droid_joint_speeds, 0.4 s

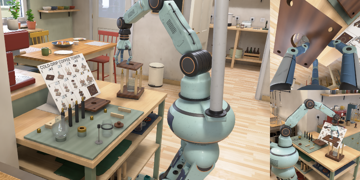R joints 49 33 84 4 59 -37, 364 -425 238, -1 0 -100, 97 -25 -1, 62, tips 0 -24 151, 39 24 146, -39 24 147. Torso joints 309. Base. Camera 262 1290 657, 1 -94 -33, -100 -3 4

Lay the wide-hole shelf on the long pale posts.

[0.15, 0.38, -0.62, -0.08, 0.34, -0.18, 0.67, 0.000, 0.000, 0.000, 0.000, 0.000, 0.000, 0.000, 0.000, 0.000, 0.000, 0.000, 0.000, 0.000]
